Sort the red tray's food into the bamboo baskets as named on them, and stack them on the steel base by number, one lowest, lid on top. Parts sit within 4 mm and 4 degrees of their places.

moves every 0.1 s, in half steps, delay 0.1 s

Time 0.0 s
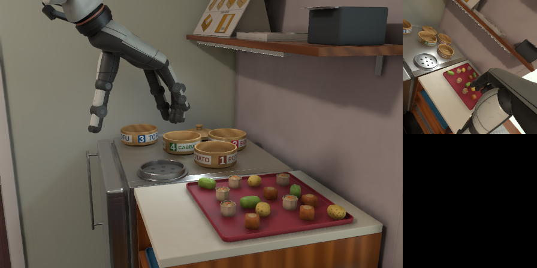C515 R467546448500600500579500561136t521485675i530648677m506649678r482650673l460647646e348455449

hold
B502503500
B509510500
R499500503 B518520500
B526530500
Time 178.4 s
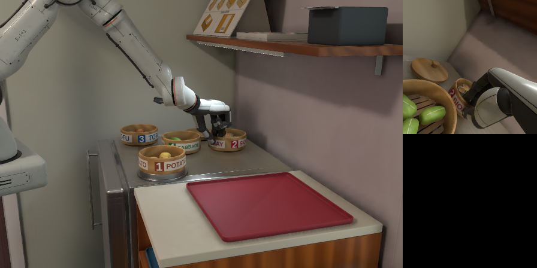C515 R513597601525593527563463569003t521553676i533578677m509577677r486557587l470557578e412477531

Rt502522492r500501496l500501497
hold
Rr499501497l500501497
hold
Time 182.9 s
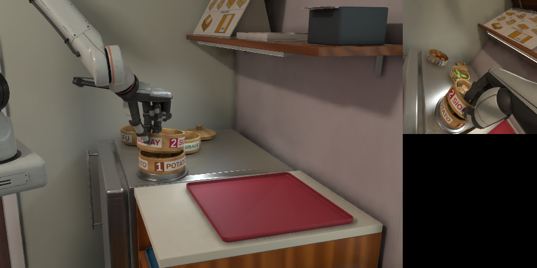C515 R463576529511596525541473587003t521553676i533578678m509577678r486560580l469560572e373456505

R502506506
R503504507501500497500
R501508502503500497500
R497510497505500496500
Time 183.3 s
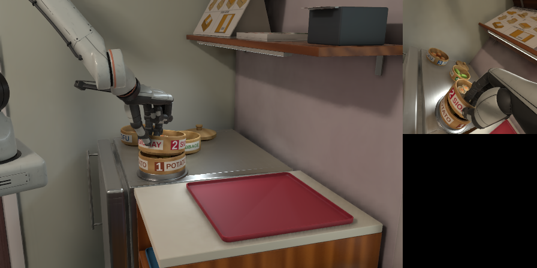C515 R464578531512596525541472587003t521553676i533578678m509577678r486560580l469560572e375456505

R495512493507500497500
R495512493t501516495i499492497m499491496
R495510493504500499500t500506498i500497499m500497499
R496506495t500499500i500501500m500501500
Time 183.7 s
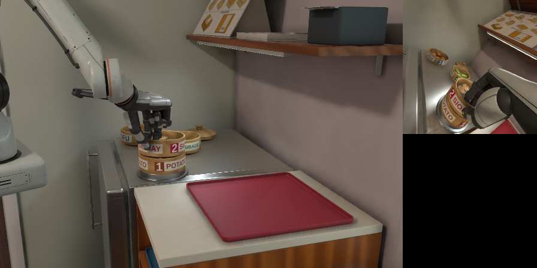C515 R463581529513595529540468586003t521553676i534578678m509577678r486560580l469560572e378457503

R497504497502500499500t500499500i499502500
Rt500498500i499502500m500502500
Rt500498500i500502500m500502500
Rt500494500i500506500m500508500r500499502l500499502
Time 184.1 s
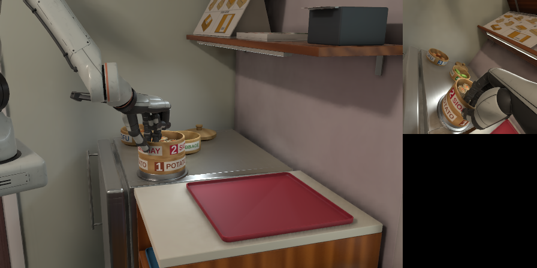C515 R463582529514594530540467585008t521551676i533581678m509579678r486560580l469560572e379458502

Rt500494500i501507500m500509500r500496504
Rt500496500r500498508l501497507
Rr500499506l502496506
Rr500500504l501498507
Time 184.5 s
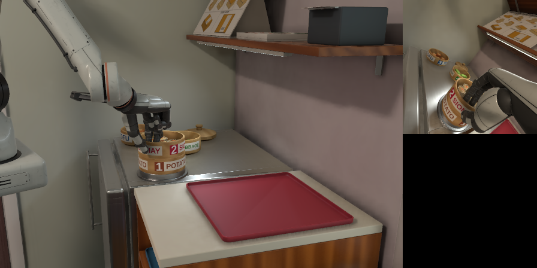C515 R463581529514594530540467585021t521545676i534587678m509588678r486557586l469557577e379458502

R500500500r500500503l501499506
R501502502r500500503l500501504
Rr500500503l500500503
R498500501r500500503
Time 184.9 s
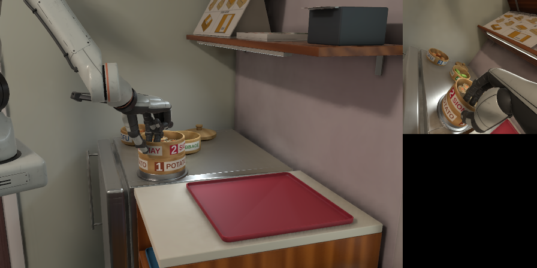C515 R463582529514594530540467585022t521545676i534588678m509588678r486557590l470556583e379458502

Rr500500503
hold
R500488500
R500472500
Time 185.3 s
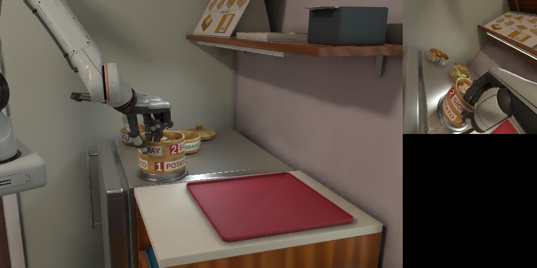C515 R463582529514594530540467585022t521545676i534588678m509588678r486557593l469556585e379458502

R499456503
R496448506
R494450524500496500500
R489462554500492500500
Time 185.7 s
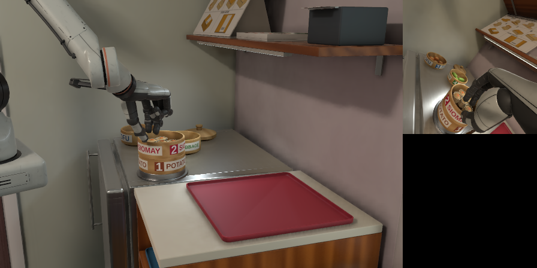C515 R462572530514594530540467586022t521545676i534588678m509588678r486557594l469556585e372456505

R484476579502486499500
R480490596502478499500
R479502601502476499500
R480510602503476501500
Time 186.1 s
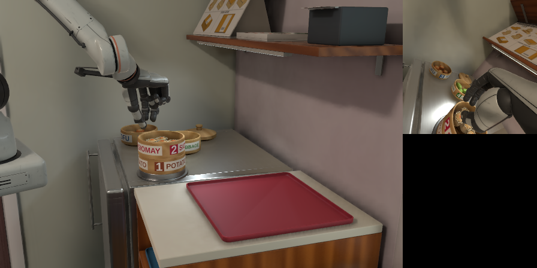C515 R459568548510595531528467590022t521545676i534588678m509588678r486557594l469556585e367455508

R479514601504476500500
R478518603504476499500
R478522601504476499500
R479524601504474500500
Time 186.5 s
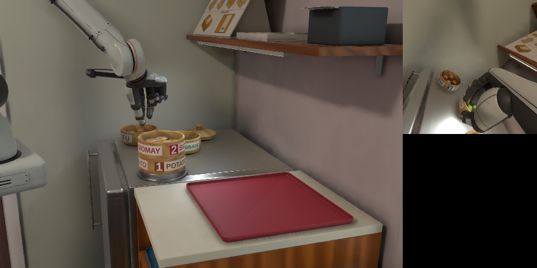C515 R454571571504595532511467594022t521545676i534588678m509588678r486557594l469556585e373456511

R479524601506476500500
R479524601506476498500
R479526599504476499500
R480530596504476500500
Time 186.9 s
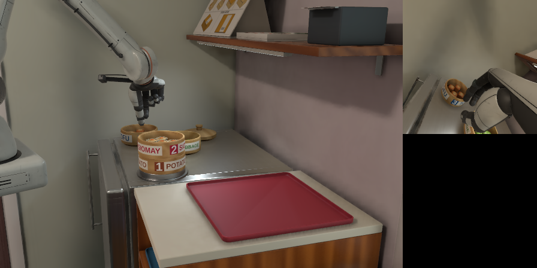C515 R449577593498594534493466594022t521545676i534588678m509588678r486557594l469556585e383459517

R482534586504480500500
R487536570504486499500
R489534549504490499500
R493532526
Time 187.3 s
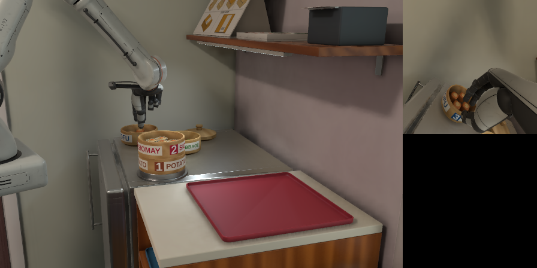C515 R445584611493594534480466592022t521545676i534588678m509588678r486557594l469556585e393464527

R497522510
hold
hold
hold
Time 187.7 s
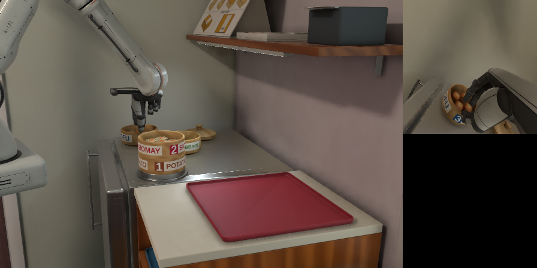C515 R445588614493594534479465591022t521545676i534588678m509588678r486557594l469556585e397467530

R499500498
hold
R499500496
hold
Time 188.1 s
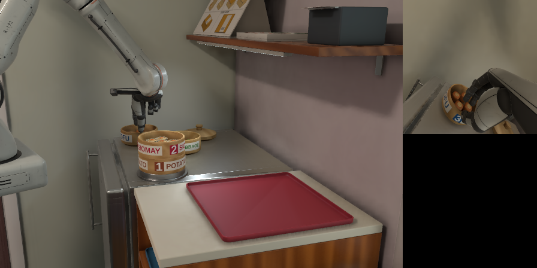C515 R445588613493594535479465591022t521545676i534588678m509588678r486557594l469556585e397467530

hold
hold
R497516499
R498534501
R498538501
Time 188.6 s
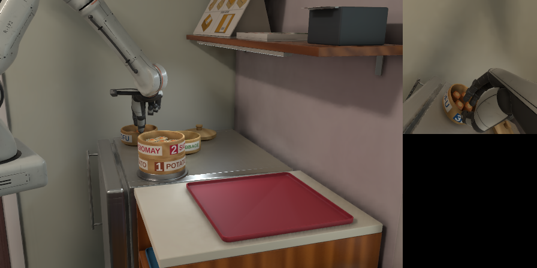C515 R445589613493594535479465591022t521545676i534588678m509588678r486557594l469556585e398467530

R499530498t500501501i500497500m500497500
R499518498t500503501i500495500m500495500
R499510498t500504500i500495500m500494500
Rt500506500i500495500m500494500
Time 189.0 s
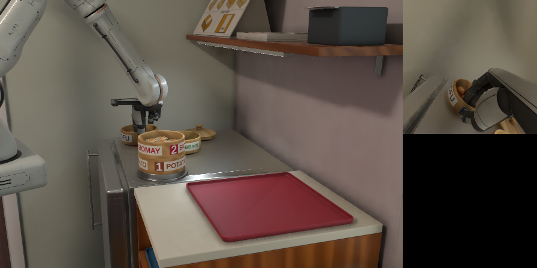C515 R445597614492593535479464591018t521546677i534585678m509586678r486557594l469556585e402470533

Rt500506500i500495500m500494500
Ri500495500m500494500
Rt500499500i500495500m500498500
Rt500506498i499498499m500497498
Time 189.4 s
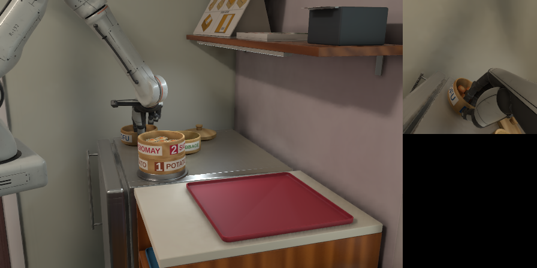C515 R445597614493593535479464591007t521551677i534580678m509579679r486557594l469556585e402471533

Rt501516495i498494497m499493496r500500497l501500497
Rt502526491i497491496m499490495r500500496l501501496
Rt503526490i498489495m499488494r500500496
Rt503525491i498489496r500500496l501501496
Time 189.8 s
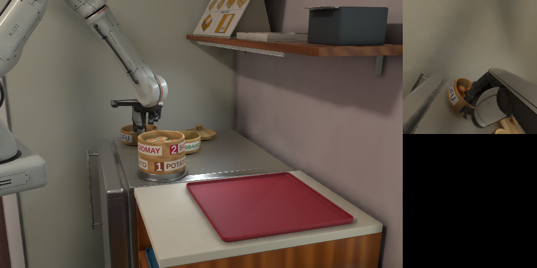C515 R445597614493594535479465591004t521553677i533578678m509578678r486557591l470556582e402471533

Rr500500496
Rr499500496l501501497
Rr499501496l500501497
R497496499
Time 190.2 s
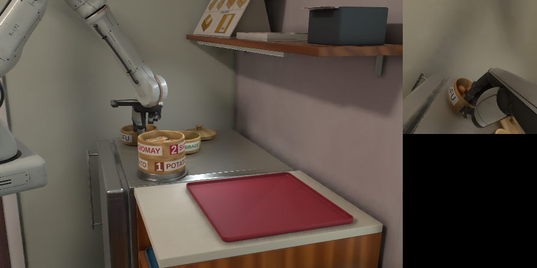C515 R445597614493594534479465591004t521553676i534578678m509578678r486557586l470557578e402470533

R497494499r500501496l500501497
hold
Rr500501497l500501497
hold
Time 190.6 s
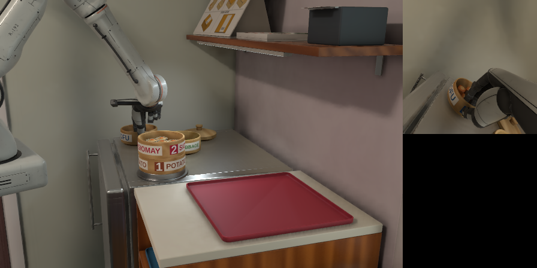C515 R445597614493594534479465591004t521553676i534578678m509578678r486558582l469559574e402470533

Rr500502498
R499496498
R499492498
R499486498
R499476496
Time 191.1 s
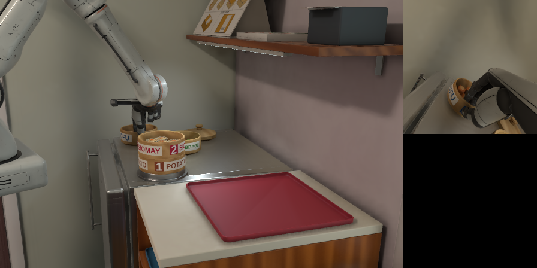C515 R445596614493594534479465591004t521553676i534578678m509579678r486560580l469559573e402470533

R499468496
R499460498
R500458496
R500456489
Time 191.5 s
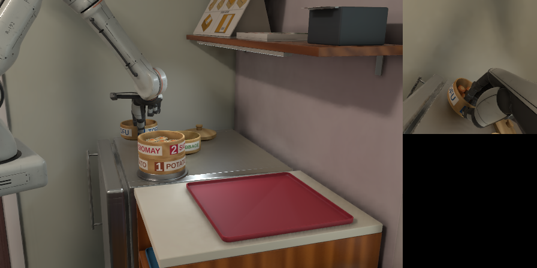C515 R445590613493594534479465591004t521553676i534578678m509579678r486560580l469559573e398467531

R502452473503504501500
R509446451503510501500
R514446428501518502500
R515450412500522500500
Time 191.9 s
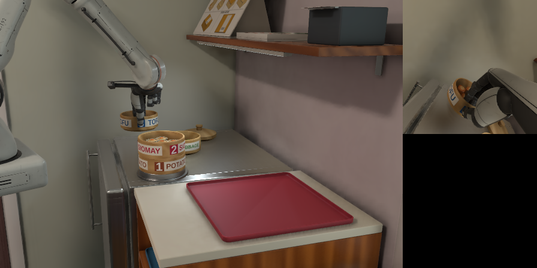C515 R446580608494593535483464592004t521553676i534578678m509579678r486560580l469559573e391463525

R518456403500522500500
R519460402500522500500
R519462402498524501500
R517462401498524501500
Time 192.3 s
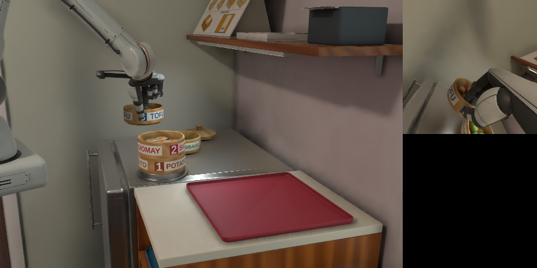C515 R450571588501593537499463593004t521553676i534578678m509579678r486560580l469559573e379457515

R517464401499524503500
R519466400498524501500
R519472407498520501500
R517480418498518501500
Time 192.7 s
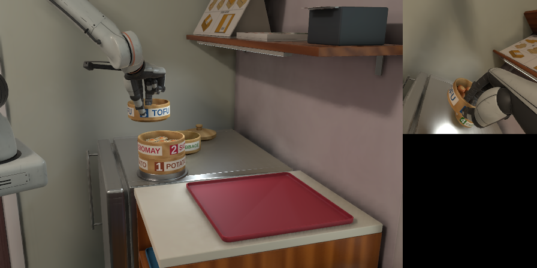C515 R455563566507593536516463592004t521553676i534578678m509579678r486560580l469559573e367455510

R513488435498516501500
R508494454498510501500
R507496474498506501500
R505498490
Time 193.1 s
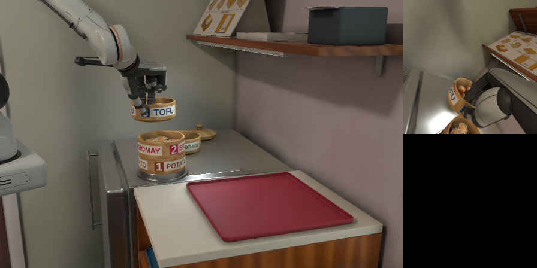C515 R457560552511593535527463589004t521553676i534578678m509579678r486560580l469559573e363455509

hold
hold
hold
hold
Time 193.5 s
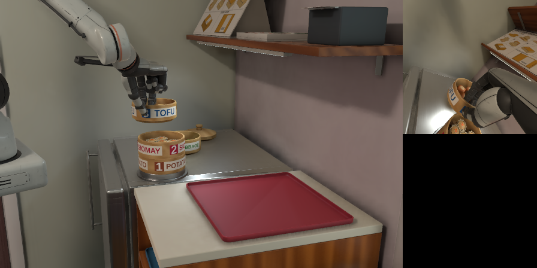C515 R458560550511593534528464589004t521553676i534578678m509579678r486560580l469559573e362455509

hold
R500500500
hold
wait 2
R502498488498502501500
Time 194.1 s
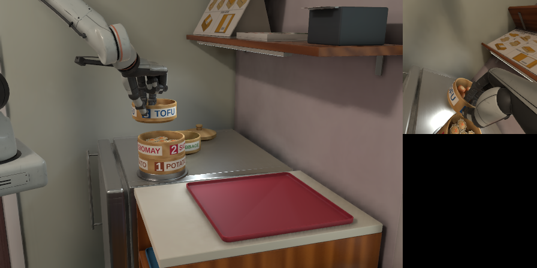C515 R458560550511593534528465589004t521553676i534578678m509579678r486560580l469559573e363455509

R506498472496506501500
R510498453496512501500
R513498439494514502500
R515502434494514502500
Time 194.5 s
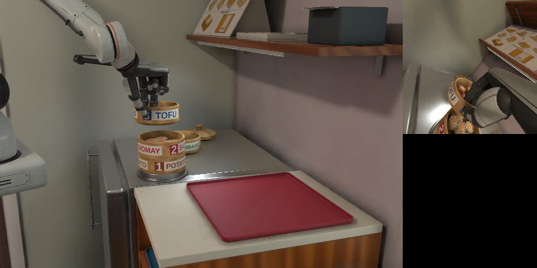C515 R460560543512595530534467588004t521553676i534578678m509578678r486560580l469559573e362455509

R514506437494512502500m499487494r499501499
R513506450493506503500
R508504467492502501500
R505502485494502500500
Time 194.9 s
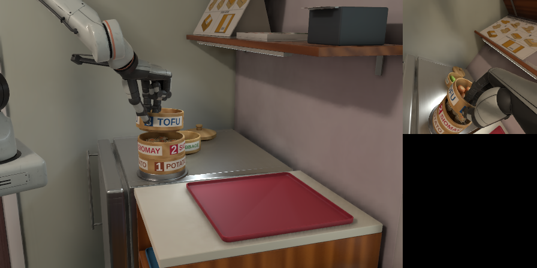C515 R463562530512596525540472587004t521553676i534578678m510579678r486561579l469559572e363455508

R500502496494500502500
R500506500
R501512502497500499500
R501512502
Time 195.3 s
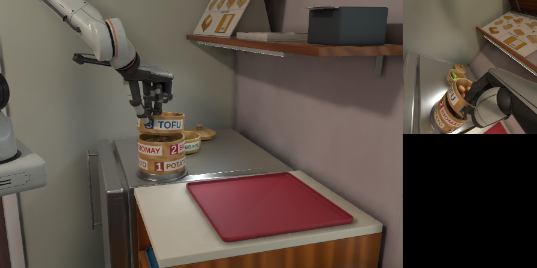C515 R464563529511597522541476588004t521553676i534578678m510579678r486561579l469559572e364455508

R499508503
R500506504
R500506506502500499500
R501508502506500498500
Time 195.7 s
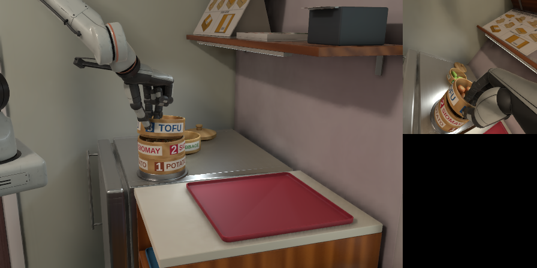C515 R464566530511597521541476588004t521553676i534578678m510579678r486561579l469559572e365455508

R499512498507500497500t503524492m498486493
R496512495506500498500
R495512493504500499500t502518494i498492497m499490495
R498510494504500499500t501506498i500497499m500496498
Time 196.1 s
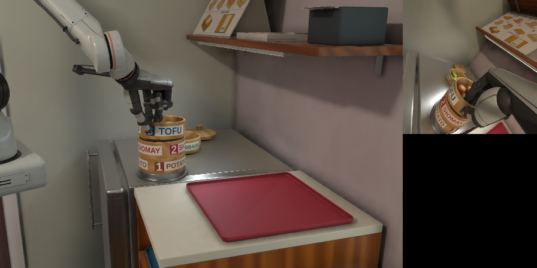C515 R464568529512596525541472587004t521553677i533578678m509578678r486561579l469559572e368455507

R498508494504500499500t500499500i500501500m501501500
Rt500499500m500502500
Rt500499500i500502500m500502500
Rt500498500i500502500m500502500
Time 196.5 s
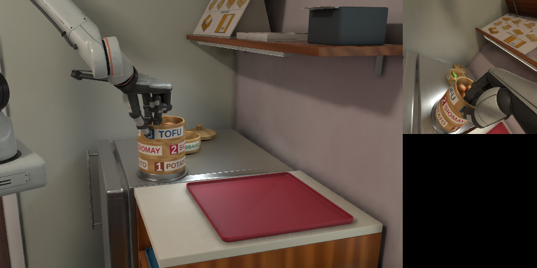C515 R464570529513595527540470586008t521551677i534580678m510581679r486561579l469559572e370455506

Rt500494500i500506500m500506500r500499502l500499502
Rt500493500i500507500m500507500r501496504l500500504
Rt500496500r500498509l500498504
Rm499503500r500499506l501497508
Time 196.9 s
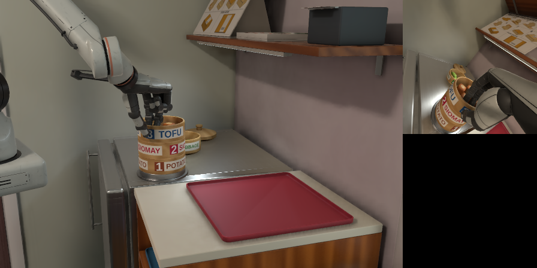C515 R463570529513595527540470586020t521545677i534586678m510587678r486558582l468559575e369455506

R498496501r500500504
R498480501m499500499r500500503l500501504
R500464500r500500503l501500503
R509456505r500500503
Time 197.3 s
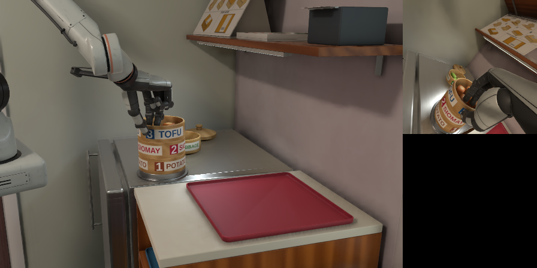C515 R463567529513595527540470587022t521545677i534588678m509588678r486558589l469557582e368455506

R522460517500498500500r500500503
R546474534496492501500r500500503l501499501
R567488549494484500500
R582496560491478499500
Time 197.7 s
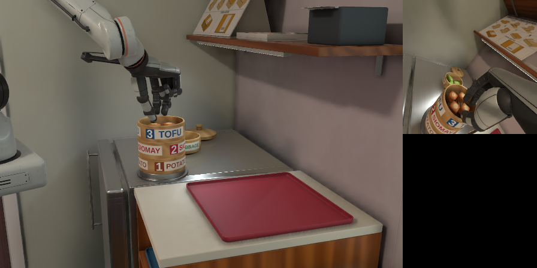C515 R470560534511596525537472589022t521545677i534588678m509588678r486557593l470555584e368455507

R587500567488476498500
R585502574488474498500
R578506577490472497500
R561520584495472498500
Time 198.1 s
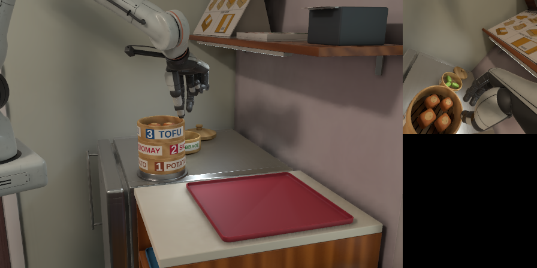C515 R489560548506598518518481596022t521545677i534588678m509588678r486557593l470555585e387460508

R536536587502474499500
R508554585511476500500
R486564579518478502500
R470570572522478502500
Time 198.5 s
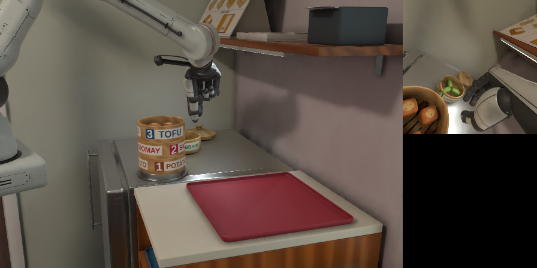C515 R495569567501598521499479598022t521545677i534588678m509588678r486557593l470555585e405469513

R466568567522478502500
R467562558518482502500
R472552550513486501500
R479536534507492502500
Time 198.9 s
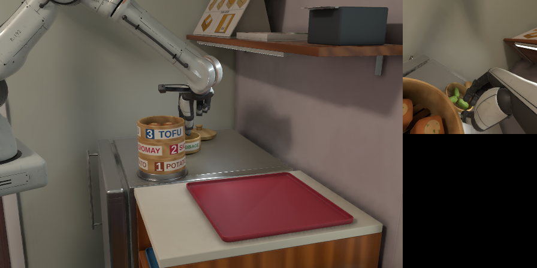C515 R488583582495594533485467593022t521545677i534588678m509588678r486557593l470555585e415477518

R485524521
R491512510502500499500
hold
hold
